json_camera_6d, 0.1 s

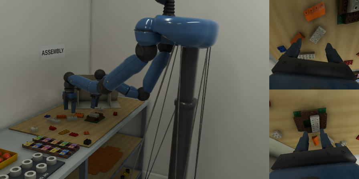R -278 113 1846, -21 94 26, -28 19 -94, 37. L -441 137 1819, -6 97 25, 72 21 -66, 77. Base. Camera 690, 6 -97 -25
{"right": {"position": [-0.278, 0.113, 1.846], "rotation": [0.937, 0.269, -0.221, -0.278, 0.194, -0.941], "gripper": 0.037}, "left": {"position": [-0.441, 0.137, 1.819], "rotation": [0.692, -0.140, 0.708, 0.720, 0.210, -0.662], "gripper": 0.077}, "base": [0.000, 0.000, 0.000]}

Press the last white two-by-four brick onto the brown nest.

{"right": {"position": [-0.278, 0.100, 1.853], "rotation": [0.937, 0.320, -0.141, -0.206, 0.180, -0.962], "gripper": 0.037}, "left": {"position": [-0.437, 0.138, 1.821], "rotation": [0.467, -0.193, 0.863, 0.883, 0.163, -0.441], "gripper": 0.077}, "base": [0.000, 0.000, 0.000]}
